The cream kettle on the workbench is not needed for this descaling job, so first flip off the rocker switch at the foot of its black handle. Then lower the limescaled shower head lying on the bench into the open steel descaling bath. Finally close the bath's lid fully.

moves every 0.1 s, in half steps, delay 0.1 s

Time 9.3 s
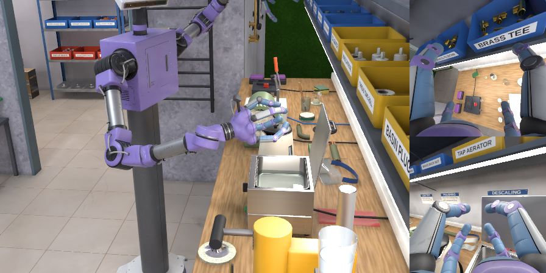C522 R560635630595482526530576442054t500463679i537500679m500537679r463500679 L601566889579555529542487410196t500610679i610500679m500390679r390500679

R448516403523528495500
R447516405525530496500
R449516407525530498500
R450514412524530502500
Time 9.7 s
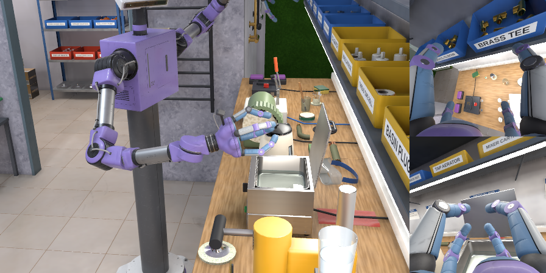C522 R549637610597476504523584451055t500463679i537500679m500537679r463500679 L601566889579555529542487410196t500610679i610500679m500390679r390500679

R454514418526532504500
R457516423526532502500
R460518429526530502500
R461522436526530504500
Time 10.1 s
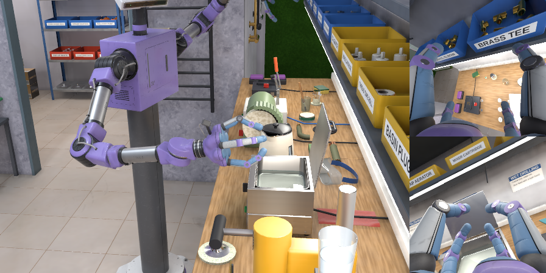C522 R539640591595479479512592464055t500463679i537500679m500537679r463500679 L601566889579555529542487410196t500610679i610500679m500390679r390500679

R460524443526530502500
R461528450526530500500
R462532456526530500500
R463536464526530500500
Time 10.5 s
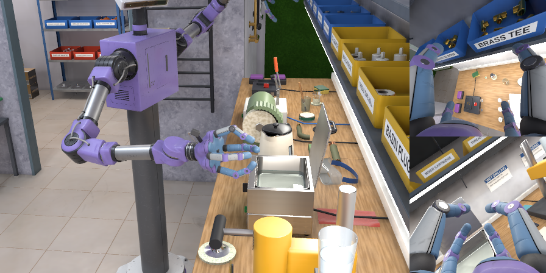C522 R529646577588488453505598483055t500463679i537500679m500537679r463500679 L601566889579555529542487410196t500610679i610500679m500390679r390500679

R464538468527528498500
R468540473529528498500
R471542477529526498500
R474542482528526500500
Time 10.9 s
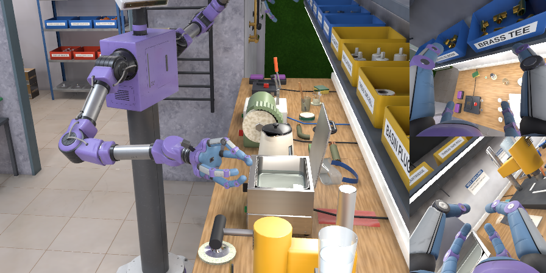C522 R522655570576498435505600503055t500463679i537500679m500537679r463500679 L601566889579555529542487410196t500610679i610500679m500390679r390500679

R478540485530524500500
R482540485532524501500
R484540485532522503500
R486538488532522505500
